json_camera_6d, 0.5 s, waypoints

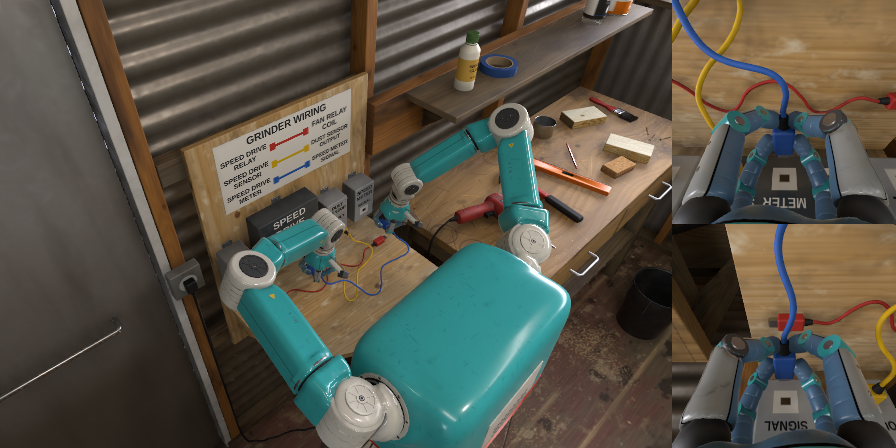R 157 6 1481, -15 58 80, -98 -16 -8, 19, tips 0 -12 121, 13 0 122, 0 20 122, -19 0 122. L -53 133 1347, -14 59 79, -6 79 -61, 20, tips 0 13 122, 13 0 122, 0 -20 122, -20 0 122. Base. Camera 1964, -1 -73 -68
{"right": {"position": [0.157, 0.006, 1.481], "rotation": [-0.082, 0.798, -0.598, -0.985, -0.158, -0.075], "gripper": 0.019, "thumb": [0.000, -0.012, 0.121], "index": [0.013, 0.000, 0.122], "middle": [0.000, 0.020, 0.122], "ring": [-0.019, 0.000, 0.122]}, "left": {"position": [-0.053, 0.133, 1.347], "rotation": [0.988, 0.136, 0.077, -0.062, 0.793, -0.605], "gripper": 0.020, "thumb": [0.000, 0.013, 0.122], "index": [0.013, 0.000, 0.122], "middle": [0.000, -0.020, 0.122], "ring": [-0.020, 0.000, 0.122]}, "base": [0.000, 0.000, 0.000]}

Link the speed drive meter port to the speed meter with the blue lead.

{"right": {"position": [0.137, -0.011, 1.493], "rotation": [-0.094, 0.799, -0.595, -0.983, -0.170, -0.073], "gripper": 0.004, "thumb": [0.000, -0.003, 0.116], "index": [-0.001, 0.000, 0.113], "middle": [0.000, 0.003, 0.114], "ring": [-0.002, 0.000, 0.114]}, "left": {"position": [-0.073, 0.116, 1.358], "rotation": [0.988, 0.136, 0.077, -0.062, 0.794, -0.605], "gripper": 0.005, "thumb": [-0.001, 0.004, 0.117], "index": [-0.001, 0.000, 0.114], "middle": [-0.002, -0.003, 0.114], "ring": [-0.002, 0.000, 0.114]}, "base": [0.000, 0.000, 0.000]}
